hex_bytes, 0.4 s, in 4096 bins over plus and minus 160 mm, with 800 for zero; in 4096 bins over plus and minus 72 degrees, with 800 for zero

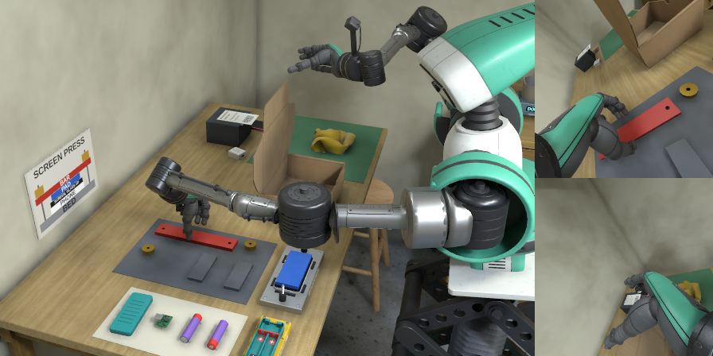R 85 467 1362, -92 30 27, 27 -4 96, 96, tips 15 -12 123, 21 106 124, 4 106 125, -13 107 122, -28 104 102. L -155 793 1110, 0 100 0, -31 0 -95, 49, tips 15 -15 124, 24 -78 125, 6 -79 125, -10 -40 66, -21 -39 59. Base. Camera 826, 1 51 86, 100 -2 0

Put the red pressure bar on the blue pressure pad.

8008008008008008000008008008008008008008008008008008008008008008007FA8078D88008008009C280278F8007FF8698008008697FF800800800800800800800800800
